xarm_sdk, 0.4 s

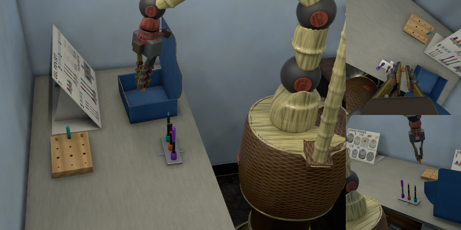R 554 -9 307, 16 1 -99, 74 -66 12, 12. Base. Camera 367 1310 1193, 5 -79 -61, -100 -6 0
arm.set_servo_cartesian([553.5, -8.9, 306.9, 173.2, -6.5, 49.3])
arm.set_gripper_position(74)
base.move(0.0, 0.0, 0.0)

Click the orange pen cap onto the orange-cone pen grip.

arm.set_servo_cartesian([493.9, 0.3, 277.4, 179.7, -6.3, 78.8])
arm.set_gripper_position(0)
